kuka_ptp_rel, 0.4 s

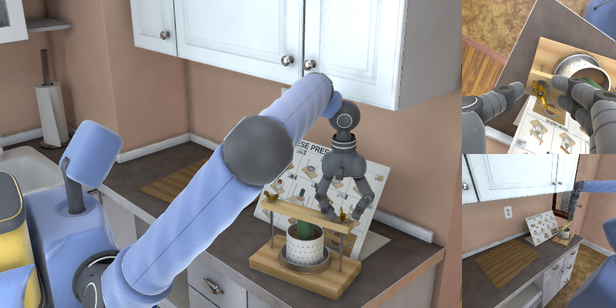R joints 157 34 -136 104 -80 47 13, 674 -296 1143, 4 -2 -100, -64 77 -4, 41, tips 0 -32 176, 15 25 178, -15 38 179. Torso joints 445. Base. Camera -135 -1251 1826, 42 82 -39, 88 -46 -3

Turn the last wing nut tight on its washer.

PTP_REL {A1 1.88, A2 -0.12, A3 -1.41, A4 0.85, A5 -0.46, A6 3.44, A7 -10.12}
GRIP(44.4)
SET_thumb({thumb_x 0.0, thumb_y 2.2, thumb_z 0.2})
SET_index({index_x 0.0, index_y 0.9, index_z 0.0})
SET_middle({middle_x 0.0, middle_y -7.4, middle_z -0.3})
SET_torso({t1 -1.1})
